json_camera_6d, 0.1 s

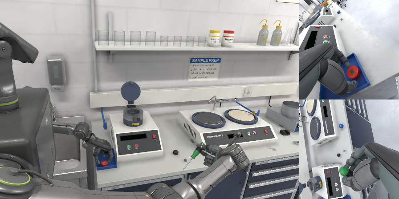R 245 230 1055, -63 -18 75, 51 63 58, 19, tips 18 35 148, 28 72 150, 7 73 149, -12 51 67, -26 50 60. L -275 372 1350, -5 92 38, -96 7 -28, 29, tips 18 -24 148, 18 -89 149, 7 -52 88, -12 -48 78, -25 -47 70. Camera 902, 5 -92 -38
{"right": {"position": [0.245, 0.230, 1.055], "rotation": [0.580, -0.754, 0.307, 0.511, 0.631, 0.583], "gripper": 0.019, "thumb": [0.018, 0.035, 0.148], "index": [0.028, 0.072, 0.150], "middle": [0.007, 0.073, 0.149], "ring": [-0.012, 0.051, 0.067], "little": [-0.026, 0.050, 0.060]}, "left": {"position": [-0.275, 0.372, 1.350], "rotation": [0.281, 0.379, -0.882, -0.959, 0.068, -0.276], "gripper": 0.029, "thumb": [0.018, -0.024, 0.148], "index": [0.018, -0.089, 0.149], "middle": [0.007, -0.052, 0.088], "ring": [-0.012, -0.048, 0.078], "little": [-0.025, -0.047, 0.070]}}

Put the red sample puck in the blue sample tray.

{"right": {"position": [0.245, 0.230, 1.055], "rotation": [0.581, -0.754, 0.307, 0.511, 0.631, 0.583], "gripper": 0.004, "thumb": [0.021, 0.055, 0.142], "index": [0.026, 0.059, 0.146], "middle": [0.007, 0.065, 0.145], "ring": [-0.012, 0.052, 0.066], "little": [-0.025, 0.049, 0.061]}, "left": {"position": [-0.274, 0.343, 1.337], "rotation": [0.281, 0.379, -0.882, -0.959, 0.067, -0.277], "gripper": 0.029, "thumb": [0.018, -0.024, 0.148], "index": [0.018, -0.089, 0.149], "middle": [0.007, -0.052, 0.088], "ring": [-0.012, -0.048, 0.078], "little": [-0.025, -0.047, 0.070]}}
